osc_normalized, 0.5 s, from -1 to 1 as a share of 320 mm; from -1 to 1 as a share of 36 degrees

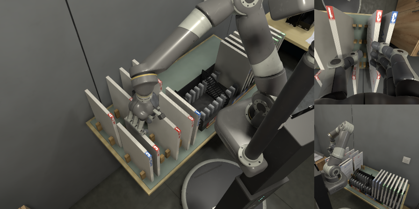R 254 443 356, -2 5 -100, -30 95 5, 22, tips 0 -24 176, 30 21 178, 0 21 178, -30 22 178. Base. Camera -269 612 1261, 53 -23 -82, -42 -91 -2

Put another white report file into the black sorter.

[-0.072, 0.194, -0.048, 0.000, 0.000, 0.000, 0.72, 0.000, 0.000, 0.000, 0.000, 0.000, 0.000, 0.000, 0.000, 0.000, 0.000, 0.000, 0.000, 0.000, 0.000, 0.000]
